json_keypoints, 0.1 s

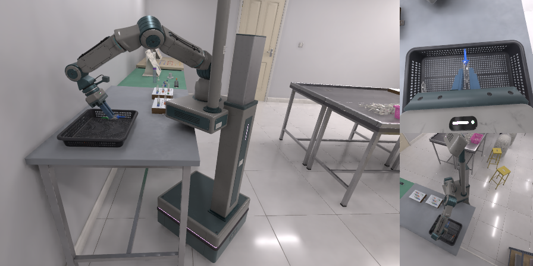R 279 458 87, -39 -36 -85, -69 73 0, 13. Base. Camera -587 969 465, 52 -74 -43, -80 -60 8
{"arm": {"points": [324.8, 500.4, 188.7, 289.7, 445.7, 86.5, 267.4, 469.4, 86.7]}, "base": [0.0, 0.0, 0.000]}

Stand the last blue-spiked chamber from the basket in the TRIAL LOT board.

{"arm": {"points": [325.2, 501.0, 196.0, 288.7, 447.4, 94.0, 268.9, 468.4, 94.1]}, "base": [0.0, 0.1, 0.000]}
